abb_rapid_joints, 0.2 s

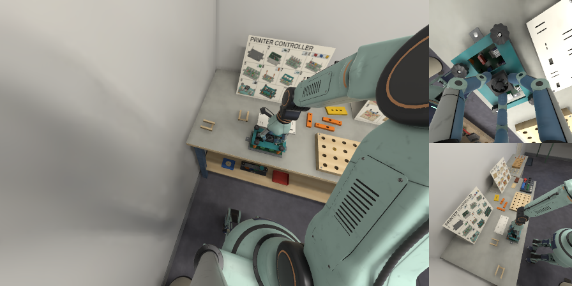R joints -8 24 114 -2 34 70, 432 64 70, 1 0 -100, 49 -87 0, 36, tips 0 -27 148, 20 12 146, -22 18 146. Torso joints 288. Base. Camera 33 228 669, 44 13 -89, 28 -96 0
MoveAbsJ [-8.1,24.4,114.1,-1.7,34.0,70.2], vmax, fine, tool0;
g_MoveTo 35.9;
Set_thumb [0.0,-26.7,147.5];
Set_index [19.7,11.7,146.2];
Set_middle [-21.8,17.8,145.9];
Set_torso [288.3];
Set_base [0.0,0.0,0.0];

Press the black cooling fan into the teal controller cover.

MoveAbsJ [-8.0,24.2,114.4,-1.7,34.1,70.0], vmax, fine, tool0;
g_MoveTo 40.5;
Set_thumb [0.0,-30.7,147.0];
Set_index [23.7,13.7,146.2];
Set_middle [-25.3,18.8,145.9];
